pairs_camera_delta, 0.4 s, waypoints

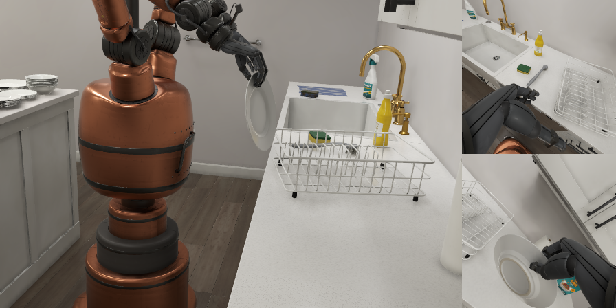R 55 -171 1162, 21 95 25, 96 -15 -24, 0, tips 14 40 103, 17 50 106, 2 48 104, -11 47 101. L 60 -312 1609, 23 84 -49, -62 -26 -74, 81, tips 13 10 103, 18 -89 104, 3 -89 105, -11 -90 102. Camera 511, 5 -95 -30

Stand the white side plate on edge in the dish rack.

R: position x=+7 y=-65 z=+68 rotation rx=+0.3 ry=-4.0 rz=+0.5 thumb thumb_x=+0 thumb_y=+24 thumb_z=-13 index index_x=-1 index_y=-26 index_z=-13 middle middle_x=+2 middle_y=-8 middle_z=-4 ring ring_x=+0 ring_y=-3 ring_z=-2 | L: position x=+0 y=+0 z=+0
